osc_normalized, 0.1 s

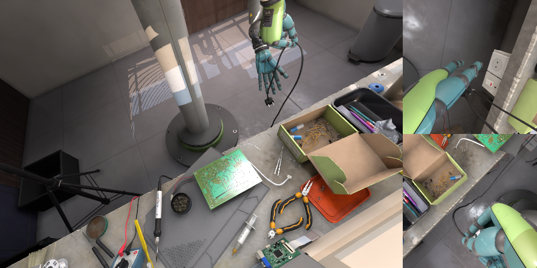R 430 161 792, 33 65 -68, 7 -74 -67, 0, tips 16 42 124, 17 51 126, 7 45 63, -10 43 56, -22 42 51. L 366 201 579, 66 -74 -8, -21 -28 94, 42, tips 69 -88 87, 33 -140 101, 5 -150 106, -22 -141 101, -48 -119 88. Camera 651 -344 1150, -48 25 -84, 68 71 -18

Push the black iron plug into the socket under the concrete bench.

[0.000, 0.000, 0.000, 0.000, 0.000, 0.000, 1.00, 0.000, 0.000, 0.000, 0.000, 0.000, 0.000, 0.000, 0.000, 0.000, 0.000, 0.000, 0.000, 0.000, 0.000, 0.000, 0.000, 0.000, 0.000, 0.000, 0.000, 0.000, 0.12, 0.000, 0.000, 0.000, 0.000, 0.000, 0.000, 0.000, 0.000, 0.000, 0.000, 0.000, 0.000, 0.000, 0.000, 0.000]
